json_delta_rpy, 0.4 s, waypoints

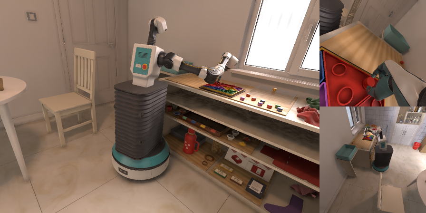R 457 -492 859, 1 2 -100, 37 93 2, 14, tips 15 28 124, 15 68 125, 7 45 65, -10 42 58, -21 41 52. Base. Camera -1127 -733 1215, 82 41 -40, 48 -88 7

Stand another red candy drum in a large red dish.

{"arm": {"position": {"x": 0.4, "y": 0.2, "z": -7.8}, "rotation": {"roll": 0.0, "pitch": -0.1, "yaw": -0.1}, "grip": 0.00, "thumb": {"thumb_x": 1.0, "thumb_y": 7.1, "thumb_z": -1.1}, "index": {"index_x": 0.8, "index_y": -5.9, "index_z": -1.3}, "middle": {"middle_x": 0.0, "middle_y": -0.5, "middle_z": 0.4}, "ring": {"ring_x": -0.1, "ring_y": 0.2, "ring_z": -0.2}, "little": {"little_x": 0.6, "little_y": -0.5, "little_z": 0.6}}, "base": {"forward": 0.0, "left": 0.1, "turn_left": 0.0}}
